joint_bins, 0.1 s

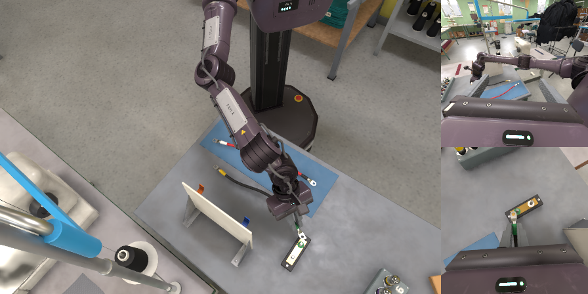R joints 75 22 -54 42 -66 -29 -103, 759 -207 65, 47 12 -88, 24 -97 0, 10. L joints 70 52 -12 144 -65 17 -64, 319 9 425, 28 -91 -29, -96 -26 -11, 110. Torso joints 698. Base. Camera 947 -381 965, -47 3 -88, 23 97 -9

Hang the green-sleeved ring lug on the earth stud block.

131 124 127 118 131 130 122 0 128 128 128 128 128 128 128 255 128 128 128 128
